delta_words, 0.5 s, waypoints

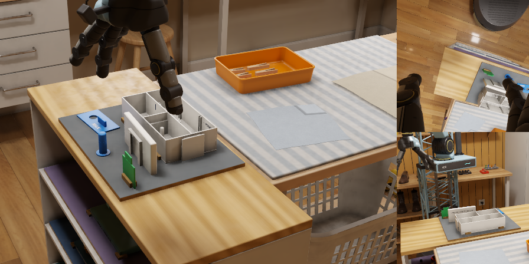R -92 438 958, 0 100 0, -70 0 72, 152, tips 0 -93 176, 30 123 158, 0 90 178, -30 123 158. Camera 755, 1 48 88, 100 -2 0

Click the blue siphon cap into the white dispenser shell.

R left 12 down 22 away 31 close 16t500513500i500501499m500488500r500501499
